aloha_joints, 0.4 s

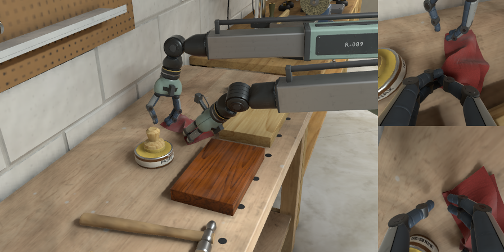R joints 30 88 250 7 -75 148, 689 -513 28, 25 -1 -97, -97 0 -25, 25, tips 0 -22 145, 12 20 146, -12 20 146. L joints -38 81 230 25 -41 48, 635 -383 23, 33 -63 -70, -91 -41 -6, 0, tips 0 1 144, 12 -4 146, -12 -3 145. Torso joints 664. Camera 969 612 615, -28 -84 -47, -94 34 -5
[-0.671, 1.419, 0.230, 0.443, -0.720, 0.841, 0.00, 0.000, 0.001, 0.144, 0.012, -0.004, 0.146, -0.012, -0.003, 0.145, 0.531, 1.528, 0.250, 0.120, -1.303, 2.589, 0.19, 0.000, -0.022, 0.145, 0.012, 0.020, 0.146, -0.012, 0.020, 0.146, 0.664]

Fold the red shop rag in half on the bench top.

[-0.671, 1.416, 0.230, 0.444, -0.720, 0.841, 0.00, 0.000, -0.011, 0.138, 0.012, 0.006, 0.141, -0.012, 0.006, 0.141, 0.531, 1.522, 0.250, 0.121, -1.297, 2.588, 0.20, 0.000, -0.021, 0.145, 0.012, 0.021, 0.146, -0.012, 0.021, 0.147, 0.664]
